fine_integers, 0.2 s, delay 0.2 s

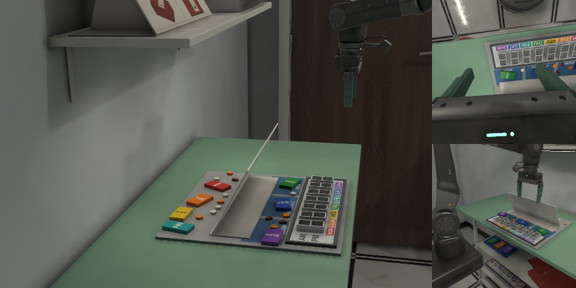R 413 -189 273, 0 0 -100, 0 100 0, 110. Base. Camera 281 1454 645, 29 -91 -29, -96 -29 -3
41276,-18914,27335,2,-31395,-12,11000,0,0,0

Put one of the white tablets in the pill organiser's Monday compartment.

41258,-18916,27340,1,-31411,-6,11000,497,-1036,516
